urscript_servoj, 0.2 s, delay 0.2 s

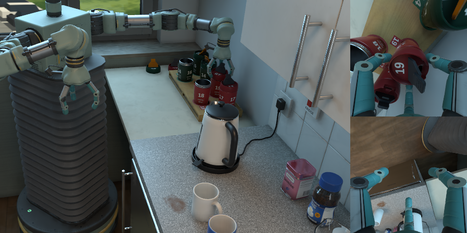R joints 107 55 -83 108 -125 136 95, 435 -302 1125, 0 0 -100, 0 100 0, 96, tips 0 -57 147, 48 28 147, -48 28 147. L joints 93 47 -88 45 -132 116 75, 589 504 1004, 0 3 -100, -43 90 3, 78, tips 0 48 145, 41 -25 147, -41 -21 145. Torso joints 380. Base. Camera 1348 -1183 1827, -44 74 -51, 84 54 6
servoj([1.8691, 0.9665, -1.4527, 1.8808, -2.1736, 2.3651, 1.6513]) # right
rq_move(82) # right
set_thumb([0.000, -0.057, 0.147]) # right
set_index([0.048, 0.028, 0.147]) # right
set_middle([-0.048, 0.028, 0.147]) # right
servoj([1.6227, 0.8117, -1.5359, 0.7807, -2.2994, 2.0188, 1.3056]) # left
rq_move(115) # left
set_thumb([0.000, 0.048, 0.145]) # left
set_index([0.041, -0.025, 0.147]) # left
set_middle([-0.041, -0.021, 0.145]) # left
set_torso([0.380])
set_base([0.000, 0.000, 0.0000])

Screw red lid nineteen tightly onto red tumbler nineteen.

servoj([1.8701, 0.9620, -1.4553, 1.8735, -2.1744, 2.3657, 1.6480]) # right
rq_move(81) # right
set_thumb([0.000, -0.056, 0.147]) # right
set_index([0.049, 0.028, 0.147]) # right
set_middle([-0.049, 0.028, 0.147]) # right
servoj([1.6262, 0.8182, -1.6249, 0.7781, -2.1580, 1.9322, 0.3478]) # left
rq_move(141) # left
set_thumb([0.000, 0.018, 0.139]) # left
set_index([0.003, -0.002, 0.132]) # left
set_middle([-0.002, -0.001, 0.131]) # left
set_base([0.000, 0.000, -0.0001])
